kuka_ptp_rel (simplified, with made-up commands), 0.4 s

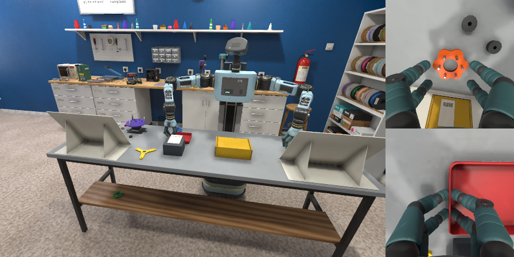R joints 72 80 -92 98 84 -71 -72, 427 -437 23, 1 0 -100, -2 100 0, 0, tips 19 -6 131, 19 7 131, -19 7 130, -19 -7 130. L joints 80 66 -94 91 86 -78 -53, 484 372 56, -1 0 -100, -19 98 0, 62, tips 19 40 131, 19 -39 131, -19 -39 131, -19 39 131. Torso joints 642. Base. Camera 1589 -95 637, -90 -14 -42, -16 99 2

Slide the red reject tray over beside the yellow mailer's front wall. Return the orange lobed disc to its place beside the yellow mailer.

R: PTP_REL {A1 0.69, A2 -2.06, A3 -2.27, A4 12.88, A5 -5.29, A6 -1.09, A7 15.79}
L: PTP_REL {A1 -0.40, A2 -0.23, A3 -0.36, A4 -0.45, A5 -0.12, A6 0.71, A7 -0.16}
L: GRIP(67.4)
